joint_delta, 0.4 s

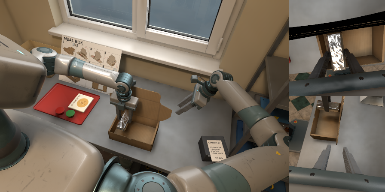R joints 70 49 -77 89 102 -72 -58, 637 -232 220, -4 48 -87, 100 4 -3, 40. L joints 73 19 -97 98 72 -80 84, 546 24 116, -1 0 -100, 4 -100 0, 50. Torso joints 856. Base. Camera -12 -248 968, 65 20 -73, 35 -94 5

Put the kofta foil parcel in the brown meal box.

R499500500500500501500500 L497477498478497506503498 B500500500
